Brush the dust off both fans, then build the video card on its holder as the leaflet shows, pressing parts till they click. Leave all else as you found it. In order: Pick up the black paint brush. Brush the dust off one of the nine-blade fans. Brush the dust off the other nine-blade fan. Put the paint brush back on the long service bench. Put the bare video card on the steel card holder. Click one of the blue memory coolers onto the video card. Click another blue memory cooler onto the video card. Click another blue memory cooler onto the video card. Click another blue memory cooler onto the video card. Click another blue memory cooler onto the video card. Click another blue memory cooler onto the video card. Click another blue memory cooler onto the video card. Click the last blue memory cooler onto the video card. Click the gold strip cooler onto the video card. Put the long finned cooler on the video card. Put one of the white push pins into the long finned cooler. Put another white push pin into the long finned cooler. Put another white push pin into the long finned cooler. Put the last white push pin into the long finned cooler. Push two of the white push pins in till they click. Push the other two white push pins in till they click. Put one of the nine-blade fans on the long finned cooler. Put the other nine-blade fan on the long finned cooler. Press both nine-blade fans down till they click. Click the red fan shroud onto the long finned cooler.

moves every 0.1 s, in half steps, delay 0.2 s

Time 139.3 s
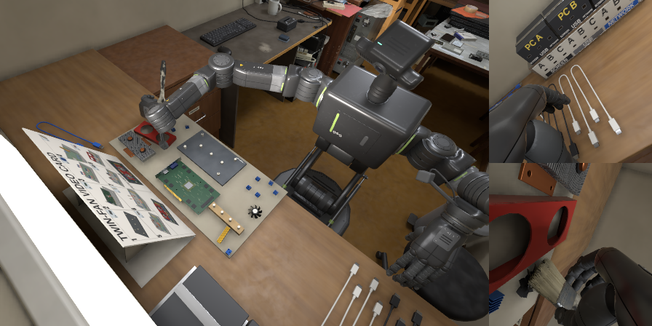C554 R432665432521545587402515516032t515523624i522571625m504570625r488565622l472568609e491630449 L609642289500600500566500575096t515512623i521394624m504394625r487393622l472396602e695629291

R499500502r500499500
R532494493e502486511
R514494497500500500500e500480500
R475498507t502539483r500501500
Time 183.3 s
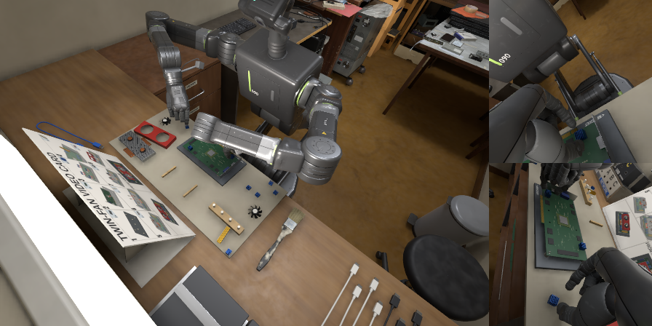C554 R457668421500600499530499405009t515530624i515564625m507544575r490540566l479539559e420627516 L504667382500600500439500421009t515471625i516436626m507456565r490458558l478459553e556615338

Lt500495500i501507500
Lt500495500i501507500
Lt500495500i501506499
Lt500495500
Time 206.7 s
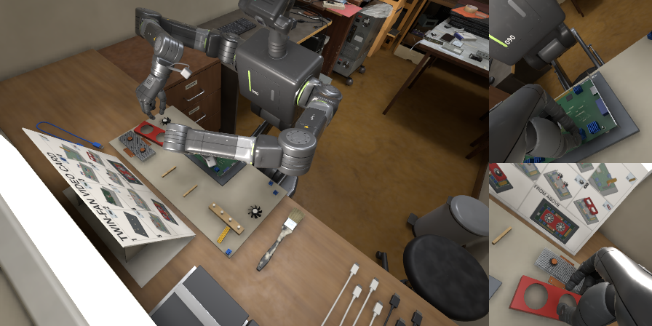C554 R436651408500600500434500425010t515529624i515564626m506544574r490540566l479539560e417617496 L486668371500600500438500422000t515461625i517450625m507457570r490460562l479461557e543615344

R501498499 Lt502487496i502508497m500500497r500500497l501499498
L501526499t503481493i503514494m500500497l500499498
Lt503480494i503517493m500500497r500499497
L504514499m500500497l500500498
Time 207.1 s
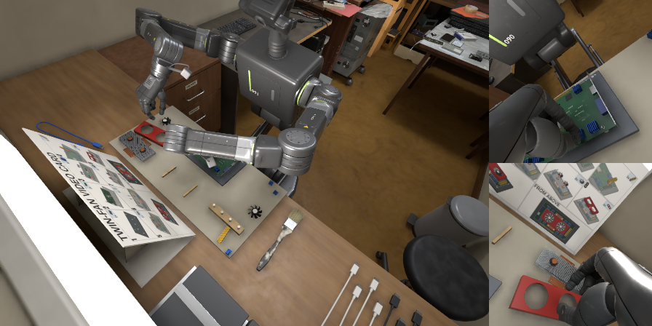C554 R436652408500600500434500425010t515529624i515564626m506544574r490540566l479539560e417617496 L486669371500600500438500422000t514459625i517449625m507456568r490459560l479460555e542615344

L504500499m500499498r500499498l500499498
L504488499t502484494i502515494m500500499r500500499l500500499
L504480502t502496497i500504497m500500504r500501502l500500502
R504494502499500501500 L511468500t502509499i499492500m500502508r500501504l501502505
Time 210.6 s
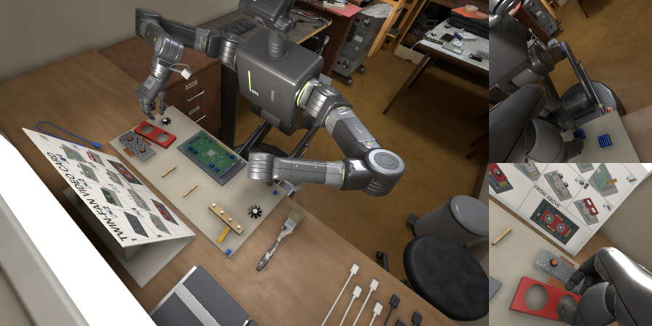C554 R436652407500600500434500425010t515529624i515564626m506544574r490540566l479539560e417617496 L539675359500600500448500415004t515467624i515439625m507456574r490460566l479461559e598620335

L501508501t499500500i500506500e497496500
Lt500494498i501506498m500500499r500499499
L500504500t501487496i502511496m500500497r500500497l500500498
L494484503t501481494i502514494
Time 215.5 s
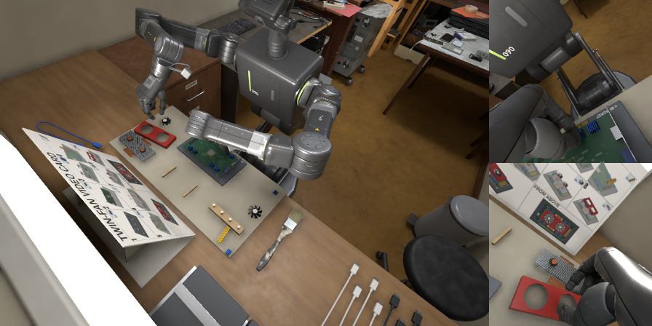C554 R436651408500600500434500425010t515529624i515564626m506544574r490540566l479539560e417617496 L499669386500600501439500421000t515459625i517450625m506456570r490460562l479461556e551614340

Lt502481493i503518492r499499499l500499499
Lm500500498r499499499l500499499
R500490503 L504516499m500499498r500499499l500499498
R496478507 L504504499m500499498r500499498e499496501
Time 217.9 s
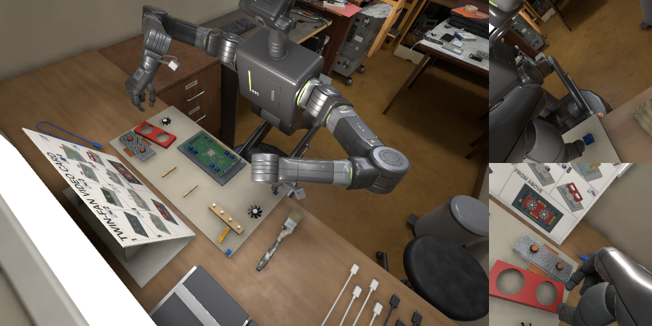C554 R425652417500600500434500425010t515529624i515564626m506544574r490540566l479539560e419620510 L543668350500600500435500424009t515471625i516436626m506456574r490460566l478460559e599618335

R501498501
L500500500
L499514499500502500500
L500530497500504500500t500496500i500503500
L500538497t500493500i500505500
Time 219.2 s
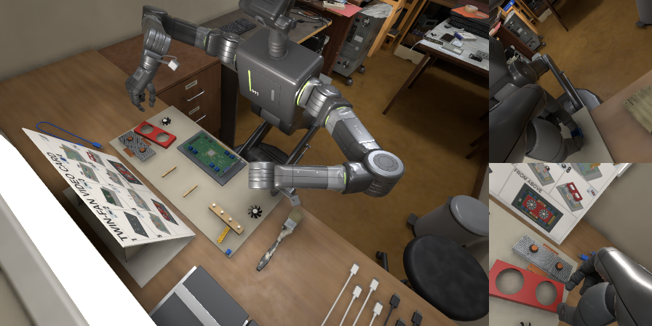C554 R425652417500600500434500425010t515529624i515564626m506544574r490540566l479539560e419620510 L542676349500600500434500425001t515465625i516442626m506456573r490460564l479460558e598621335

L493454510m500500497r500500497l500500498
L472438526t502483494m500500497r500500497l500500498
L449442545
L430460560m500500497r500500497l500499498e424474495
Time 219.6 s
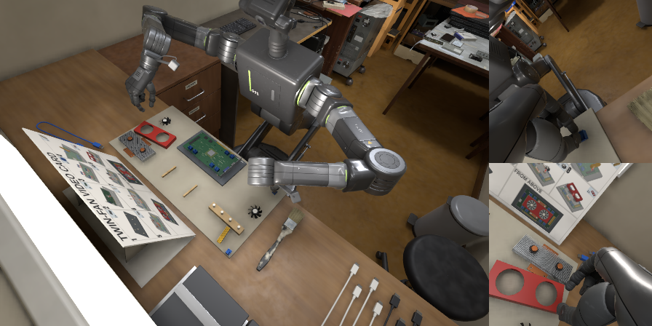C554 R425651417500600500434500425010t515529624i515564626m506544574r490540566l479539560e419620510 L541670350500600500434500425000t515458623i517448624m506456569r490460561l479460555e598619335

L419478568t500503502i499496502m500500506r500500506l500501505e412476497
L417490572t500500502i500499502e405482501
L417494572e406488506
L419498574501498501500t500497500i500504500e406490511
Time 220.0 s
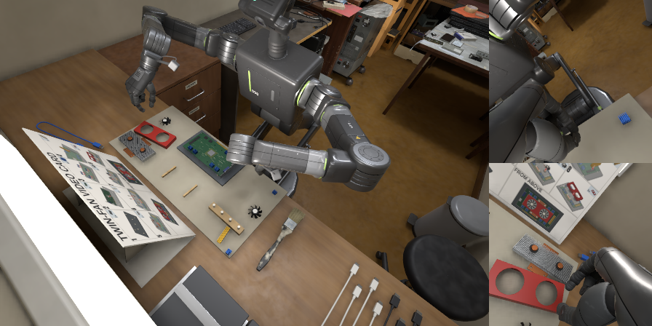C554 R425652417500600500434500425010t515529624i515564626m506544574r490540566l479539560e419620510 L527664362501600500434500425000t515459624i516446625m506457570r491460562l479460556e584614334

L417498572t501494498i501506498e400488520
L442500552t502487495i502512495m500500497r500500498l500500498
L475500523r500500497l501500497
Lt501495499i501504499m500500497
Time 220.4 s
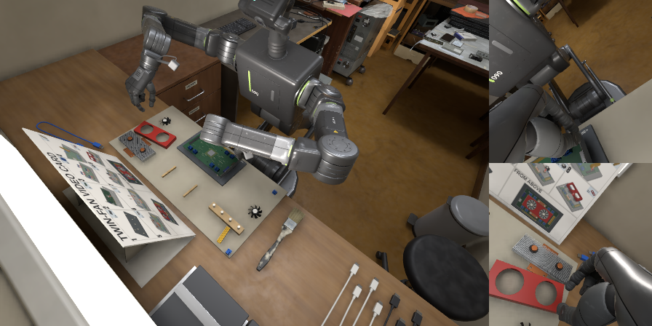C554 R425652417500600500434500425010t515529624i515564626m506544574r490540566l479539560e419620510 L510663377501600500434500425000t515459625i516447626m506456574r490460566l479461559e564611336

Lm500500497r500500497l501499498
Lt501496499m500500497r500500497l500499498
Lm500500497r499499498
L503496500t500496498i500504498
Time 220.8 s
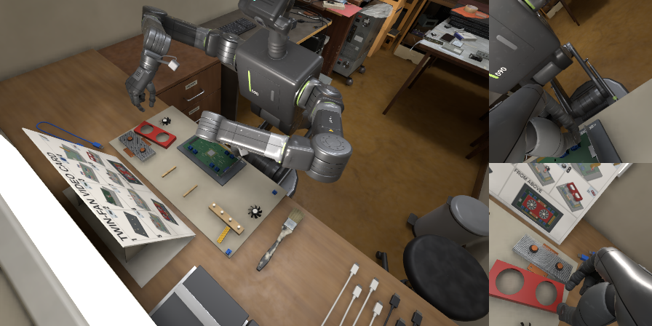C554 R425652417500600500434500425010t515529624i515564626m506544574r490540566l479539560e419620510 L508663378500600500434500425000t515458625i517447626m506456570r491460563l479461556e561611337

L507482496500494500500t501501499i500500499m500500501r500499501l500500501
L514468489500482500500t500508500i499493500m500500504r500500502
L533470474500460500500t500513500i498488500m500500506l500500503
L551484460500440500500t500512500m500500502r500500502l500500502e604500485
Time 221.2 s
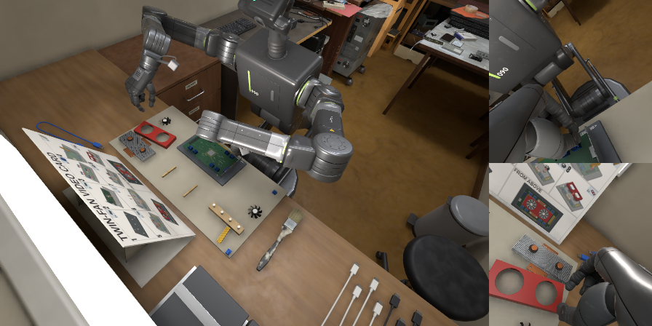C554 R425652417500600500434500425010t515529624i515564626m506544574r490540566l479539560e419620510 L509661378500600500436500423000t515459624i517446625m506456568r490459561l479460555e561610337

L561498451500426500500i499493500m500500502r500500502e629506488
L562504447500420500500t500503500m500500502r500500502l500500501e637514497
L561508448500418500500m500500502r500500502e638522507
L562508450500420500500r500500502e635526518
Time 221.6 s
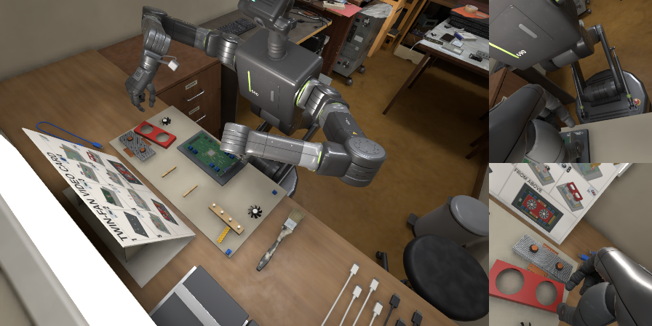C554 R425652417500600500434500425010t515529624i515564626m506544574r490540566l479539560e419620510 L517659371500600500467500406010t515471624i515436625m507456572r490459564l478460557e580610335

L562508450500420500500t500499500l500501501e632528529
L562508450500420500500
L562514450500422500500
L557518452500426500500l501500501
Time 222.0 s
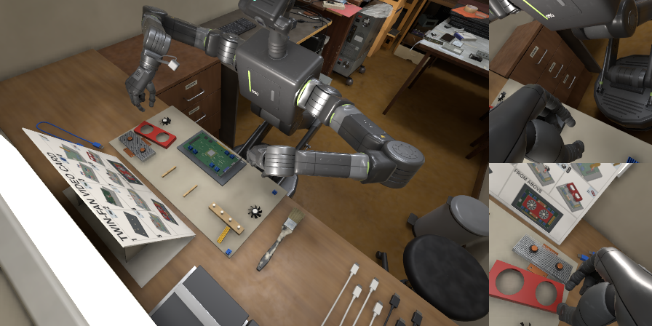C554 R425651417500600500434500425010t515529624i515564626m506544574r490540566l479539560e419620510 L531661359500600500530500405011t515471624i515435625m507456574r490460566l478460559e607615338

L544524465500442500500
L529530478499464499500
L513522490499484499500
hold
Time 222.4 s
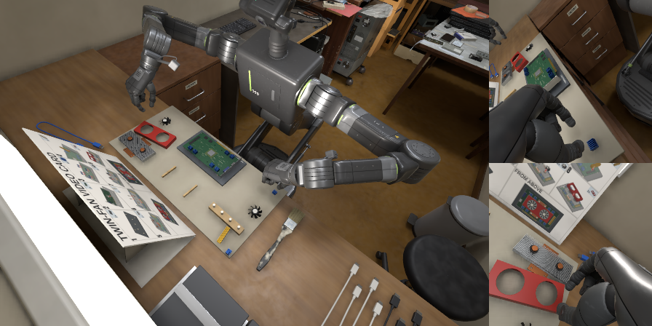C554 R425652417500600500434500425010t515529624i515564626m506544574r490540566l479539560e419620510 L541665350500600501570501428010t515471624i515435625m507456574r490460566l479461560e628623347

hold
hold
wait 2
L500514500
L500532500499500501500t500498500i500502500
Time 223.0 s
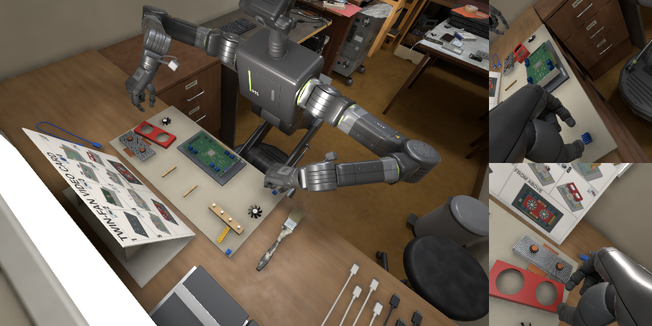C554 R425652417500600500434500425010t515529624i515564626m506544574r490540566l479539560e419620510 L542668349500600500573500431010t515471624i515435625m507456574r490460566l479461560e631625349

R501498501 L500542500t500496500i500504500
L501536501t500496500
L501524501t500496500i500504500
L501510501t500496500i500504500
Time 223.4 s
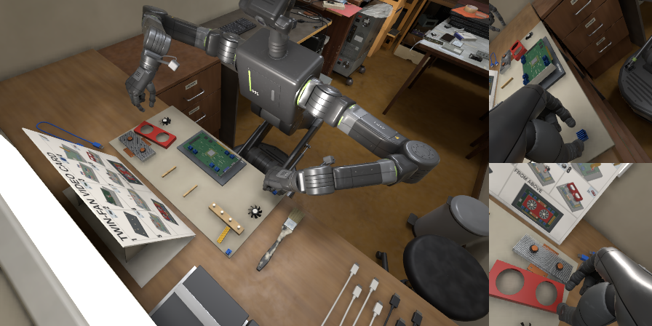C554 R425652417500600500434500425010t515529624i515564626m506544574r490540566l479539560e419620510 L542672349500600500573500431009t515470624i515435626m507456574r490460566l479461560e631626349

L501504501t500496500i501504500
Lt500498499i500502499
Lt501492497i501508497m500500498r500500498l500500498
L503500500t501487495i502514495m500500497r500500497
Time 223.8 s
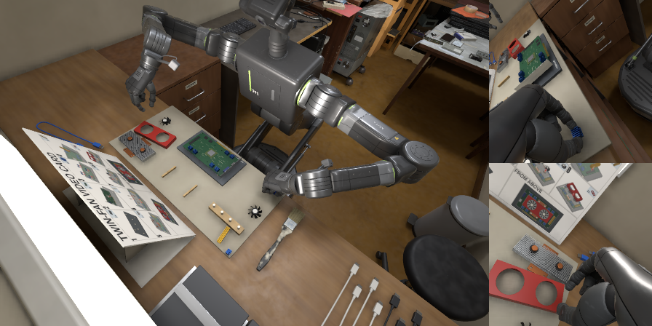C554 R425651417500600500434500425010t515529624i515564626m506544574r490540566l479539560e419620510 L541676349499600500573500431003t515466625i515440626m507456574r490460566l479461560e631627349

L500480503t502486495i503516494l501500497
L494456508t501487496m500500497r500500497
L472438526m500500497r500500497l501500498
L450440547m500500497l500500498e461466473
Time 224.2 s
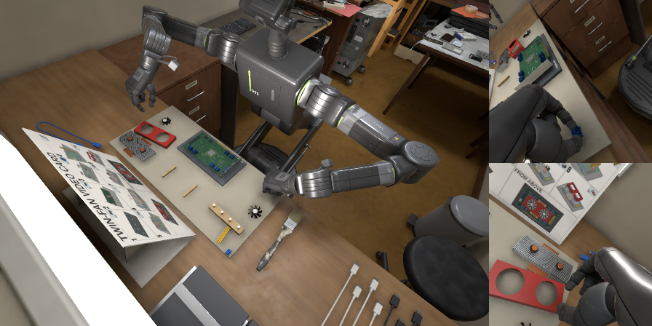C554 R425652417500600500434500425010t515529624i515564626m506544574r490540566l479539560e419620510 L541675349500600500573500431001t515465624i516441625m507456572r490460564l479460558e631626349

L430458563i502514495m500500497r500500497l500500498e443458466
L420478570500498500500e430458467
L417492572t502486495m500500497r500500497l500500498e422460467
L416496574500498500500e413462466
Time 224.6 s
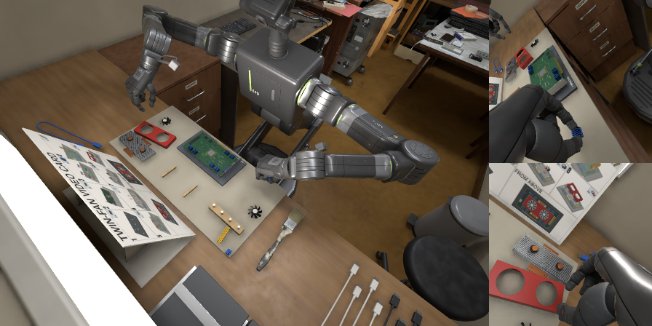C554 R425651417500600500434500425010t515529624i515564626m506544574r490540566l479539560e419620510 L532665357500600499572500431001t515465624i516441625m507456568r490460561l479460555e624621345

L416496574m500500497r500499498l500499498e406462470
L417498572500496503500e403460479
L417498575m500499498r499499498e397454487
L417500575
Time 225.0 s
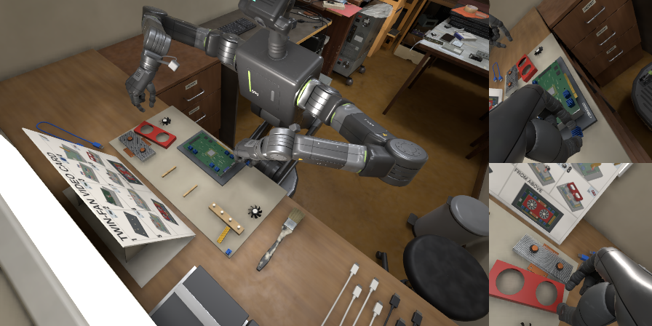C554 R425652417500600500434500425010t515529624i515564626m506544574r490540566l479539560e419620510 L515664371501600499573499432001t515465624i516441625m507456565r490460558l479460553e607613338

L414500572501498501500m500499499r499499499l500499499
L416498571501496501500e384464511
L419502571e389466516
L426508564r500498499e395470525
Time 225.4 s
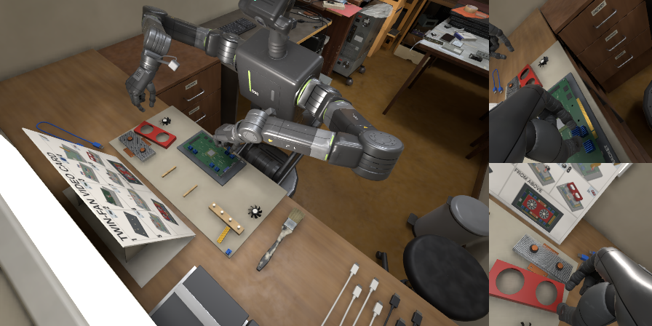C554 R425652417500600500434500425010t515529624i515564626m506544574r490540566l479539560e419620510 L501664384500600499574499433002t515465624i516441625m507455563r490459557l479459552e585604337

L446516548500498503500e420486520
L470522526e453498511
L490514510
L499504501
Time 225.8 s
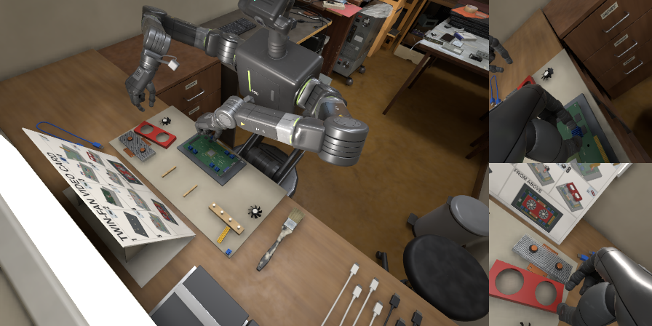C554 R425652417500600500434500425010t515529624i515564626m506544574r490540566l479539560e419620510 L484666398501600499575499434002t515465624i516441625m507454563r490457556l478458551e564598341

hold
hold
hold
L504498499500488500500
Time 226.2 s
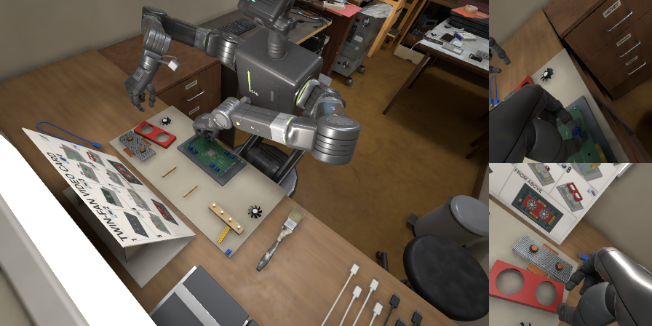C554 R425652417500600500434500425010t515529624i515564626m506544574r490540566l479539560e419620510 L482668400500600499576500435002t515465624i516441625m507454563r490457556l478458551e562598341

L506498497503480500500
L506502497501484501500
L504508499500492500500
L503510500t503486495
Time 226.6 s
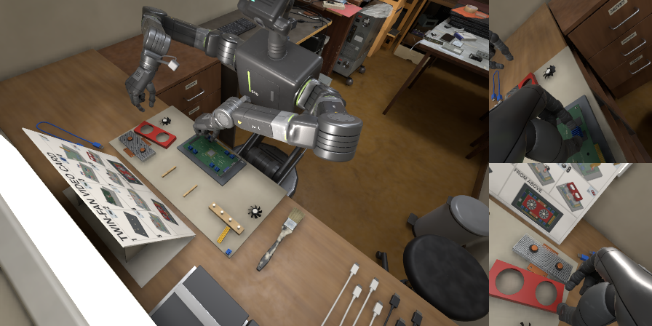C554 R425652417500600500434500425010t515529624i515564626m506544574r490540566l479539560e419620510 L482668399500600500579500438002t515465624i516441625m507454563r490457556l478458551e563596342

L501510501
L501508501
L503504500t502490497i502511497
Lt500496499i500504499
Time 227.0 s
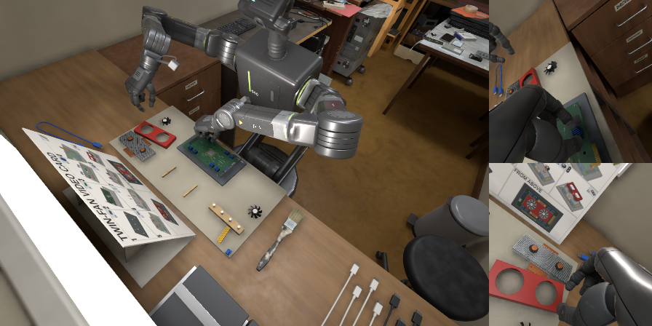C554 R425652417500600500434500425010t515529624i515564626m506544574r490540566l479539560e419620510 L482670399500600500582500443002t516465624i516441625m507454563r490457556l478458551e562595343

Lt500501500i500499500
L503498500t500501500i500499500
L503494500t500502500i500498500
L503484500t500502500i500498500
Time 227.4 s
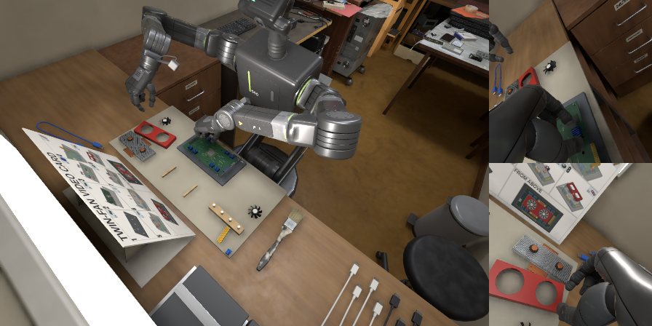C554 R425652417500600500434500425010t515529624i515564626m506544574r490540566l479539560e419620510 L482670399500600500582500443003t516465624i516441625m507454563r490457556l478458551e562596343

L501476501
L501482501m500500502r500501501l500501501e503492503
Lt500501500i499499500m500499504r500501502l500501504e500494503
Lt500502500i499499500m500501505r500502506l500501503
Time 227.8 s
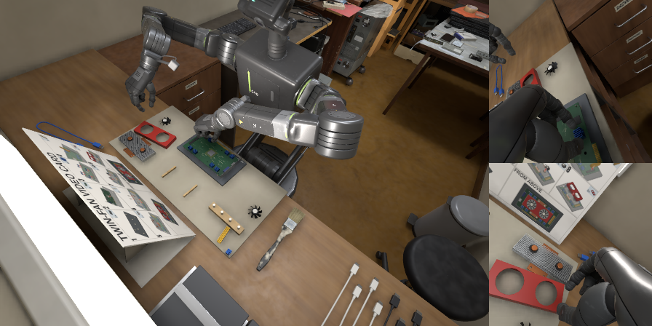C554 R425652417500600500434500425010t515529624i515564626m506544574r490540566l479539560e419620510 L483669399500600500582500443006t515468624i516438625m507454563r490457556l478458551e563595343

L503498500t500498500i500503500m499502510r500502509l501502507
Lt499496500i500505500
Lt500496500
Lt500496500i501505500
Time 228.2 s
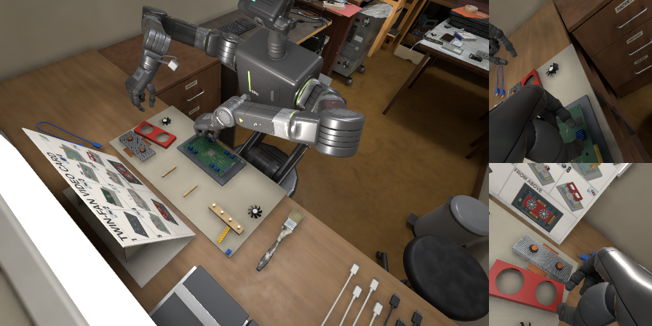C554 R425652417500600500434500425010t515529624i515564626m506544574r490540566l479539560e419620510 L482667399500600500582500443008t515469624i515437626m507456569r490459561l478460555e563594343

Lt500497500i501505500
Lt500497500i501505500
Lt500497501i500505500
Lt500496500i500504499
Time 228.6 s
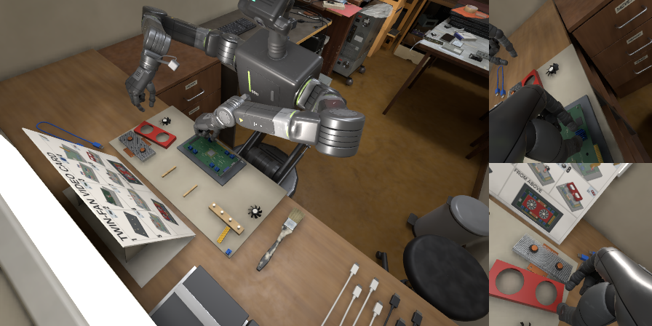C554 R425652417500600500434500425010t515529624i515564626m506544574r490540566l479539560e419620510 L482667399500600500582500443000t515464624i516444626m506456575r490460566l479461559e563594343

Lt500496500i500503499
L503502500t500498499i500502499
L503506500t500494498i501506498m500500499r500500499
L503512500t501489496i502512496m500500497r500500497l500499498
